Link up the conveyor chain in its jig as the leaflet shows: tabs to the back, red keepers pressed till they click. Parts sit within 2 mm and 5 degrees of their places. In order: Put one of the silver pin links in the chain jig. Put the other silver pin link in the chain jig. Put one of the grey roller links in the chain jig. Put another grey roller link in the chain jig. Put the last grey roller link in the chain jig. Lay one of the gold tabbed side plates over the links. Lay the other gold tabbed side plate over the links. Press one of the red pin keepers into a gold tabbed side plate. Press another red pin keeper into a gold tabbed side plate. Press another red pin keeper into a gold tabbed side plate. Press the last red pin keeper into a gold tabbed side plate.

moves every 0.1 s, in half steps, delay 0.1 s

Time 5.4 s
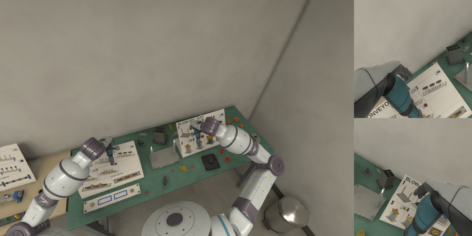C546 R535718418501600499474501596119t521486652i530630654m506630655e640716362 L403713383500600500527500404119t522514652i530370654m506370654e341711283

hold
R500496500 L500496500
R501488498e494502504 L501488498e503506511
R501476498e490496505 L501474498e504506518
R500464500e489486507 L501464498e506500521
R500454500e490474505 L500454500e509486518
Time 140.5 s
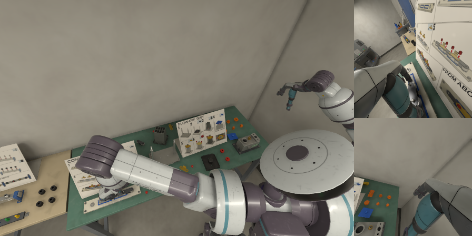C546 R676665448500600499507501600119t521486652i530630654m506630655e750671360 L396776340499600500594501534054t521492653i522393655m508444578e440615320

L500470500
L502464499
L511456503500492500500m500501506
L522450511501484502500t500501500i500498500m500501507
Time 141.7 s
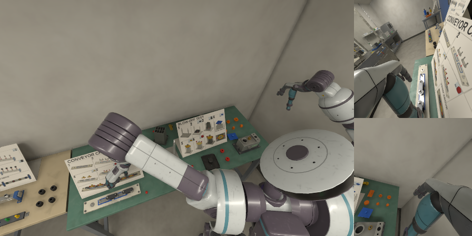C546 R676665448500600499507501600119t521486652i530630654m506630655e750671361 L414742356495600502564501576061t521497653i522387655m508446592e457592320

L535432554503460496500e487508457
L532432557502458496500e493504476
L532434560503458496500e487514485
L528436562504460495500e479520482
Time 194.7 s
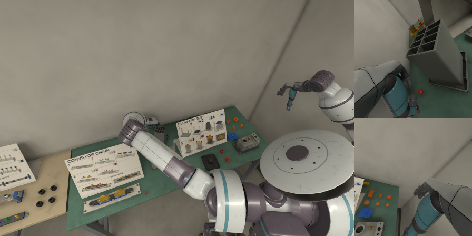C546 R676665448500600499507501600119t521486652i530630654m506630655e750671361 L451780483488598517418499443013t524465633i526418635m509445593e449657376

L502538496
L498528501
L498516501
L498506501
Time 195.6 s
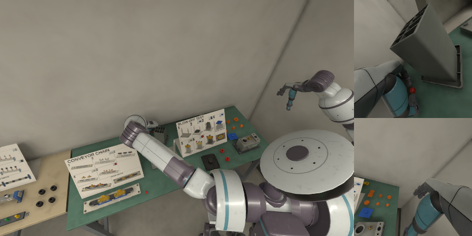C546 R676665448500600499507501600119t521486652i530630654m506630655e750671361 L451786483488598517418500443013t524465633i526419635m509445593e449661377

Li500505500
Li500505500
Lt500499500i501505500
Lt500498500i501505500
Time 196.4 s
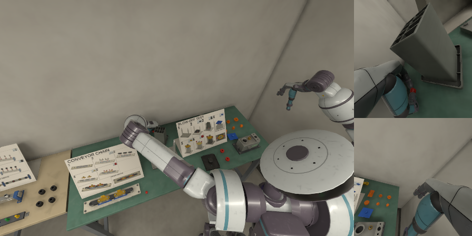C546 R676665448500600499507501600119t521486652i530630654m506630655e750671361 L451786483488598517418500443004t524460633i527427635m509445592e449661377

Lt501495498i501505498m500500496
Lm500500496
Lm500500496
Lt500495498m500500496
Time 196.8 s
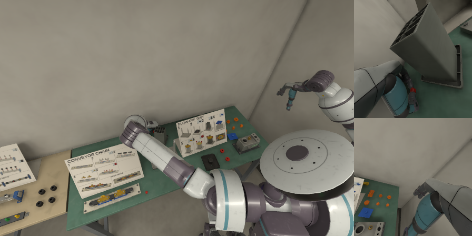C546 R676665448500600499507501600119t521486652i530630654m506630655e750671361 L451786483488598517418500443002t524459633i527428634m509446587e449661377

Lm500500496
L502492499m500500496
L502480499
L502458496500498500500t501495499i500505499m500499497
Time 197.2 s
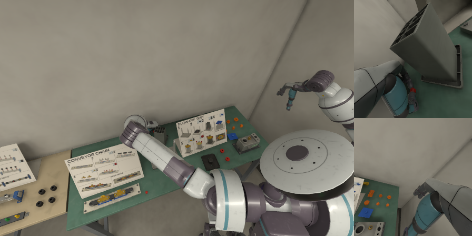C546 R676665448500600499507501600119t521486652i530630654m506630655e750671361 L451786483488598517418500443002t524459633i527428634m509446582e449661377

L504440491
L507418484500496500500
L508402477498494501500
L507390468498494501500e488414447
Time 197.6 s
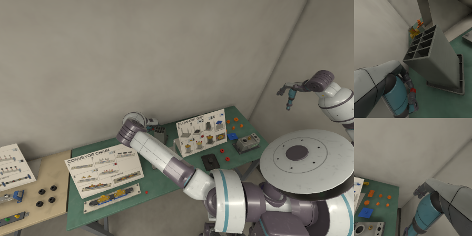C546 R676665448500600499507501600119t521486652i530630654m506630655e750671361 L452775481487598517418500442003t524459633i527428635m509445580e448651373

L508390461497494499500e481424430
L507398452496492500500e480432424
L505408449496492500500
L504414445496492500500
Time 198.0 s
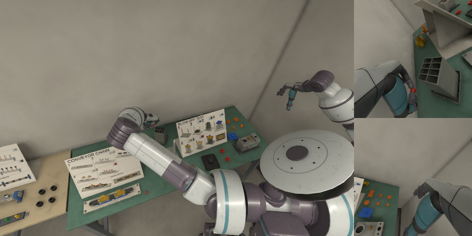C546 R676665448500600499507501600119t521486652i530630654m506630655e750671361 L454751472486598516422499437003t524459633i527428635m509445580e444632356

L501420437496490500500
L502422430496490500500
L499428418494490501500
L494436407494488501500
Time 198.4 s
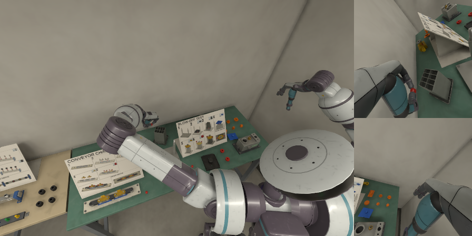C546 R676665448500600499507501600119t521486652i530630654m506630655e750671361 L454735459485598514426498432003t524459633i527428635m509445580e445616342

L489446398495488503500
L486458393494488501500
L479470390494488501500
L476482387494486501500
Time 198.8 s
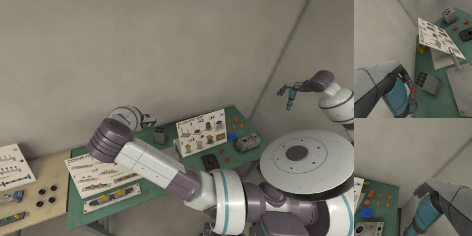C546 R676665448500600499507501600119t521486652i530630654m506630655e750671361 L451725438482598510432495426003t524459633i527428635m509445580e449603324

L473496387497486502500
L471506388497486502500
L466516391497486502500
L462522393497486502500
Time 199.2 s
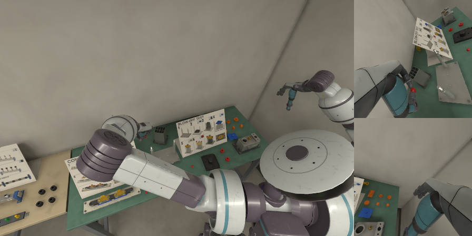C546 R676665448500600499507501600119t521486652i530630654m506630655e750671361 L447724418481598507439494421003t524459633i527428635m509445580e451598310

L461530394497486502500
L460538396497486502500e498506428
L459544399498486501500e494516428
L459548404500484500500e493520431
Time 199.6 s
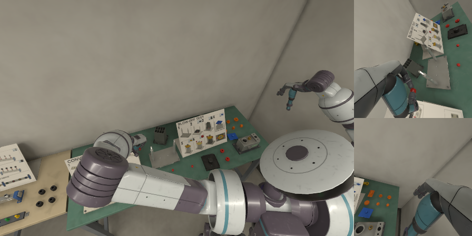C546 R676665448500600499507501600119t521486652i530630654m506630655e750671361 L438730394479598504448493415003t524459633i527428635m509445580e451599290

L456552405501484502500e493524435
L455554408501484502500e490530434
L456558410501484502500e490538434
L454562414501482502500
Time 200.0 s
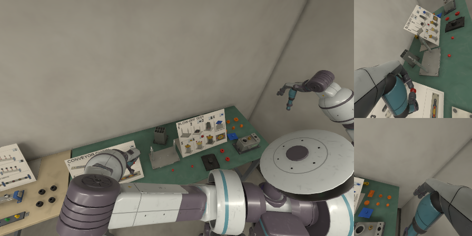C546 R676665448500600499507501600119t521486652i530630654m506630655e750671360 L430740377479598504457494410003t524459633i527428635m509445580e449603279

L456566417502482499500
L453566421503480501500
L453570421504480500500t502495498m500499499
L453570425504480500500
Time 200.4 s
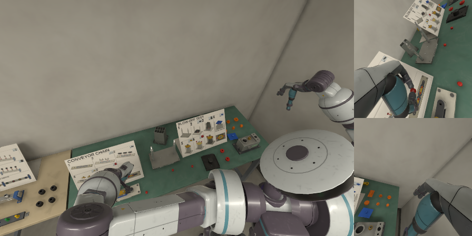C546 R676665448500600499507501600119t521486652i530630654m506630655e750671361 L420755358479598503470496405003t524459633i527428635m509445580e446618261

L462566441504482500500
L472556458503486501500
L483542478501490502500
L492528491
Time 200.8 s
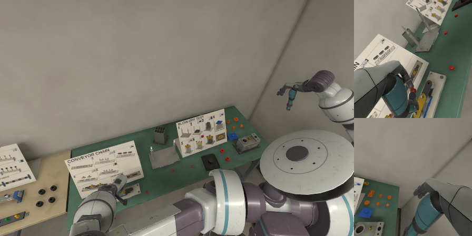C546 R676665448500600499507501600119t521486652i530630654m506630655e750671361 L412767347479598504481500402003t525459633i527428635m509444579e445630252

L499514498
hold
hold
hold
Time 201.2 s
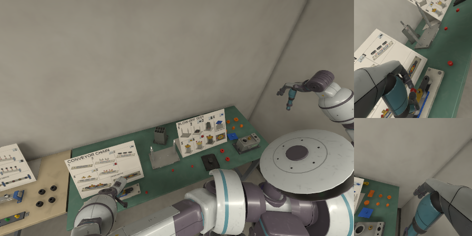C546 R676665448500600499507501600119t521486652i530630654m506630655e750671361 L412770346478598503483500402003t525459633i527428635m509444579e444631252

hold
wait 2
L501502502
L502506503502500499500
L502510503
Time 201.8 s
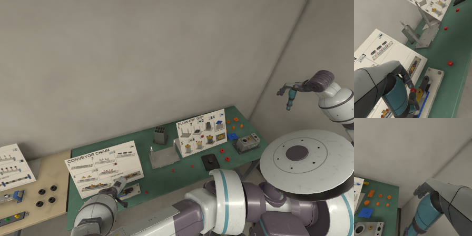C546 R676665448500600499507501600119t521486652i530630654m506630655e750671361 L412770347478598503483500402003t525459633i527428635m509444579e444631252

L501512502503500501500
L500512500
L500512500
L500510500
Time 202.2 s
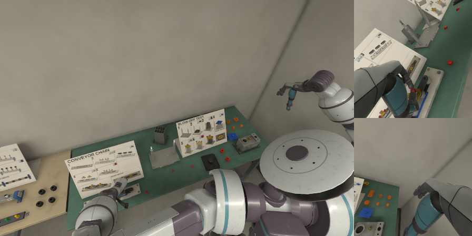C546 R676665448500600499507501600119t521486652i530630654m506630655e750671361 L412773347478597505483501402003t525459633i527428635m509444579e443635251

L502510499
L502510499
L500512500
L498510501
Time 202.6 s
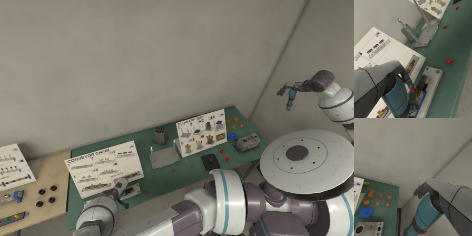C546 R676665448500600499507501600119t521486652i530630654m506630655e750671361 L413775347478597505483501402003t525459633i527428636m509444579e443636251

hold
hold
hold
L500504500t501492497i502508496
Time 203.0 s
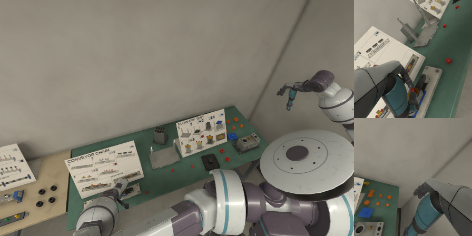C546 R676665448500600499507501600119t521486652i530630654m506630655e750671361 L412775347478597505483501402003t525459633i527428635m509444579e443637251

L500508500t501489495i502510494
L498510501
L498512501t501488495i501510495
L498512501i502510496
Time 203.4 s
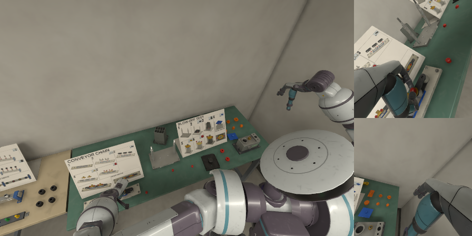C546 R676665448500600499507501600119t521486652i530630654m506630655e750671361 L412776347478597505483501402002t524459632i527429634m509444579e442638251

L498514501t502489496
hold
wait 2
L500508500t502483493i502514493
L500506500t502487495i502511495
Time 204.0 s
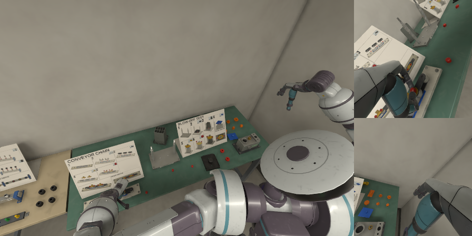C546 R676665448500600499507501600119t521486652i530630654m506630655e750671361 L412776347478598505483501402002t524459633i527429634m509444579e442638251

Lt501496498i501504498
L498506501t500501500i501500500
Lt500501500i500499500
Lt500501500
Li499498500
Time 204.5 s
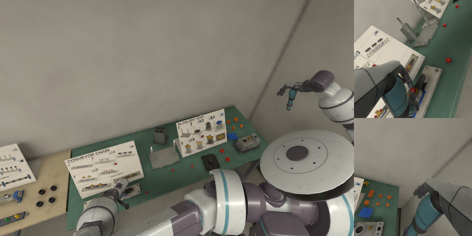C546 R676665448500600499507501600119t521486652i530630654m506630655e750671361 L412776347478597505483501402005t524461632i528428634m509444579e442638251

Lt500503500i499496500
Lt500504501i499495501
Lt501505501i500495501
Lt500504501i500498501
L499500498t500504501
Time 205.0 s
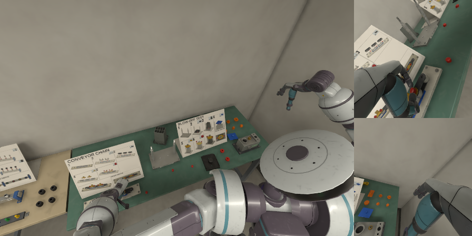C546 R676665448500600499507501600119t521486652i530630654m506630655e750671361 L412777347478597505483501402010t525464632i527423634m509444579e442638251

L499492498t500502501m500500501
L499482498
L500472500t500499500i500498500m500501505
L505466504499502498500t500497500m500502508
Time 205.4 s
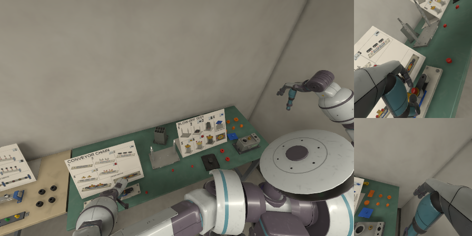C546 R676665448500600499507501600119t521486652i530630654m506630655e750671361 L412774347478597505483501402013t524466633i527423634m509444580e443635251

L524466514499508498500i499498500m500502509
L546470529496514497500t499500500i499497500m500501508
L569478546494520497500t500501500i499497501m500500506
L587486557494526497500
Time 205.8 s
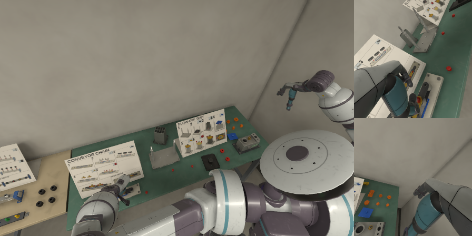C546 R676665448500600499507501600119t521486652i530630654m506630655e750671361 L420767352480598504474499403012t524465633i526420635m509446591e443627257

L595492563494528497500
L597494562494528497500
L597496562494528497500
L597496562494530497500
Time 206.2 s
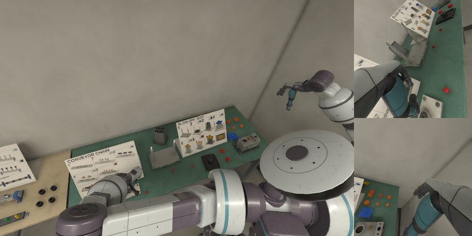C546 R676665448500600499507501600119t521486652i530630654m506630655e750671361 L440766365482598503456495410013t524465633i526419635m509446592e440621274

L599498561494530494500
L598498560494530494500
L599498557494530494500
L600500556494530494500e492498596
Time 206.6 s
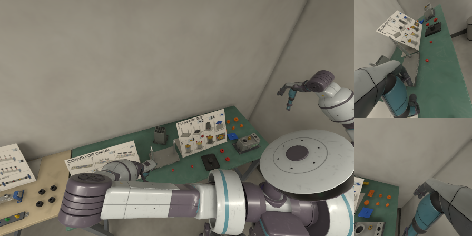C546 R676665448500600499507501600119t521486652i530630654m506630655e750671361 L460765377485599502438492422013t524465633i526419635m509446592e438617295

L602504555495530491500
L600508551497530490500
L600520542496526489500
L595532534497522486500
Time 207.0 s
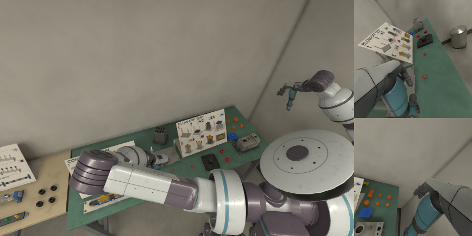C546 R676665448500600499507501600119t521486652i530630654m506630655e750671361 L481767387491600501423494437013t524465633i526419635m509446592e437619314

L579542522497514486500
L555544512500508488500
L531538506501504493500
L514526501
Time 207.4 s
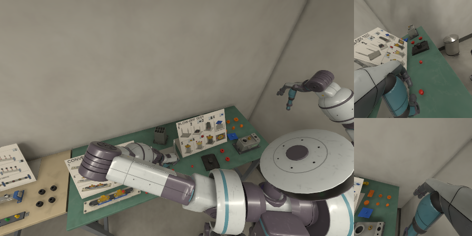C546 R676665448500600499507501600119t521486652i530630654m506630655e750671361 L493776391499600499418498443013t524465633i526419635m509446592e433630324

L504514500
hold
hold
hold
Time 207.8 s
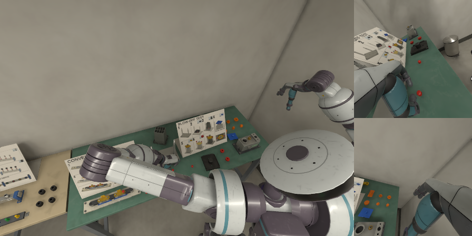C546 R676665448500600499507501600119t521486652i530630654m506630655e750671361 L494778391499600499418499443013t524465633i526419635m509446592e433632325

hold
L506516494
L510532490502500499500
L508542491
L501538497
